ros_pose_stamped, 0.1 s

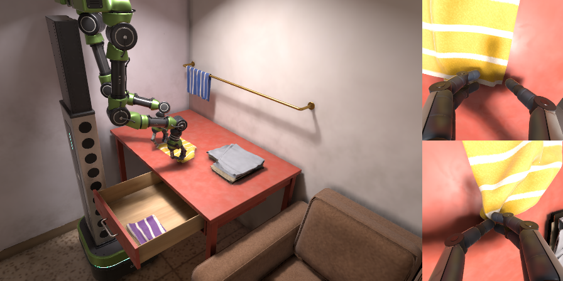R 357 -250 815, 32 2 -95, 95 -2 32, 0, tips 0 -5 142, 12 6 144, -12 9 145. L 341 -21 822, 10 0 -100, -97 -20 -10, 44, tips 0 31 146, 12 -30 146, -12 -30 147. Base. Camera -394 -1556 1747, 53 70 -47, 81 -58 4
right_pose: {position: {x: 0.3568, y: -0.2501, z: 0.8152}, orientation: {x: 0.703, y: 0.692, z: 0.125, w: 0.106}}
right_gripper: {position: 0.0000}
right_thumb: {thumb_x: 0.0000, thumb_y: -0.0054, thumb_z: 0.1420}
right_index: {index_x: 0.0115, index_y: 0.0062, index_z: 0.1445}
right_middle: {middle_x: -0.0115, middle_y: 0.0085, middle_z: 0.1450}
left_pose: {position: {x: 0.3412, y: -0.0213, z: 0.8218}, orientation: {x: -0.775, y: 0.630, z: -0.036, w: 0.032}}
left_gripper: {position: 0.0437}
left_thumb: {thumb_x: 0.0000, thumb_y: 0.0310, thumb_z: 0.1457}
left_index: {index_x: 0.0115, index_y: -0.0299, index_z: 0.1465}
left_middle: {middle_x: -0.0115, middle_y: -0.0297, middle_z: 0.1466}
base: {forward: 0.0000, left: 0.0000, turn_left: 0.000}

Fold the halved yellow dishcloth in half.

right_pose: {position: {x: 0.3566, y: -0.2499, z: 0.8153}, orientation: {x: 0.703, y: 0.692, z: 0.125, w: 0.106}}
right_thumb: {thumb_x: 0.0000, thumb_y: 0.0099, thumb_z: 0.1336}
right_index: {index_x: 0.0115, index_y: -0.0060, index_z: 0.1382}
right_middle: {middle_x: -0.0115, middle_y: -0.0059, middle_z: 0.1387}
left_pose: {position: {x: 0.3401, y: -0.0241, z: 0.8153}, orientation: {x: -0.761, y: 0.648, z: -0.024, w: 0.022}}
left_gripper: {position: 0.0435}
left_thumb: {thumb_x: 0.0000, thumb_y: 0.0314, thumb_z: 0.1457}
left_index: {index_x: 0.0115, index_y: -0.0297, index_z: 0.1465}
left_middle: {middle_x: -0.0115, middle_y: -0.0295, middle_z: 0.1466}
base: {forward: 0.0001, left: -0.0001, turn_left: 0.000}
